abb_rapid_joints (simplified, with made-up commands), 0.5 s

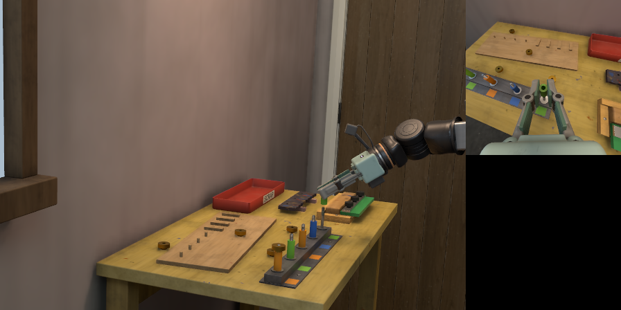R joints 15 79 59 59 49 -38 118, 776 -80 886, 78 28 -56, 34 -94 0, 13. Torso joints 637. Camera 415 1450 1220, 35 -92 -17, -93 -37 4
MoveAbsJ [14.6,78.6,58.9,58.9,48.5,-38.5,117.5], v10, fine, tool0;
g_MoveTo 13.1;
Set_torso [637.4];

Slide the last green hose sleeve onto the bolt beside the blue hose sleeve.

MoveAbsJ [14.6,74.7,63.6,63.6,52.5,-36.0,112.6], v80, fine, tool0;
g_MoveTo 9.3;
